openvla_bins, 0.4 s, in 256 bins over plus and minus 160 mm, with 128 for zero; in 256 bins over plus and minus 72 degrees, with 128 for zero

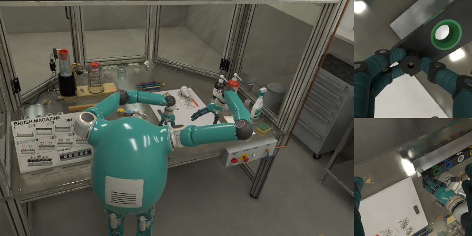R 156 20 1703, -50 67 55, -86 -30 -42, 126, tips 0 -75 146, 12 74 147, -12 74 147. L -68 85 1946, -10 81 58, -97 -21 13, 15, tips 0 16 144, 12 -17 146, -12 -16 146. Base. Camera 1334, 11 -81 -58

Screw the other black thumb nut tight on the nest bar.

128 128 128 128 128 128 255 128 128 128 128 128 128 128 128 128 129 127 129 119 194 176 1 128 127 127 128 129 127 128 130 127 128 128 128
